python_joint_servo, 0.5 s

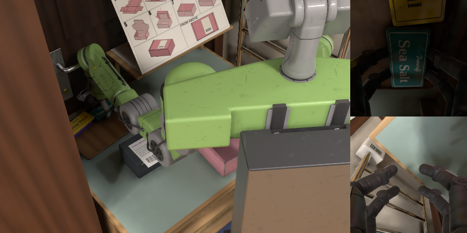R joints -1 -34 84 79 53 -139 -36, 488 -190 136, 34 0 -94, 0 100 0, 30, tips 18 -23 146, 18 23 146, -18 22 146, -18 -22 146. L joints 31 32 36 32 42 -118 -128, 584 489 21, 7 0 -100, 74 67 5, 51, tips 18 32 146, 18 -34 146, -18 -34 146, -18 33 146. Torso joints 644. Base. Camera -604 252 1140, 71 -2 -71, -6 -100 -4
right.servo_j([-0.021, -0.587, 1.460, 1.375, 0.924, -2.431, -0.626])
right.gripper.move(0.030)
right.move_thumb(0.018, -0.023, 0.146)
right.move_index(0.018, 0.023, 0.146)
right.move_middle(-0.018, 0.022, 0.146)
right.move_ring(-0.018, -0.022, 0.146)
left.servo_j([0.542, 0.555, 0.631, 0.556, 0.737, -2.068, -2.239])
left.gripper.move(0.051)
left.move_thumb(0.018, 0.032, 0.146)
left.move_index(0.018, -0.034, 0.146)
left.move_middle(-0.018, -0.034, 0.146)
left.move_ring(-0.018, 0.033, 0.146)
torso.move(0.644)
base.move(0.000, 0.000, 0.000)

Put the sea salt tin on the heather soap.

right.servo_j([-0.022, -0.589, 1.460, 1.377, 0.925, -2.431, -0.626])
right.move_thumb(0.018, -0.024, 0.147)
right.move_index(0.018, 0.023, 0.147)
right.move_middle(-0.018, 0.023, 0.146)
right.move_ring(-0.018, -0.023, 0.146)
left.servo_j([0.554, 0.447, 0.826, 0.579, 0.841, -2.238, -2.132])
left.gripper.move(0.036)
left.move_thumb(0.018, 0.019, 0.143)
left.move_index(0.018, -0.014, 0.141)
left.move_middle(-0.018, -0.012, 0.141)
left.move_ring(-0.018, 0.012, 0.141)
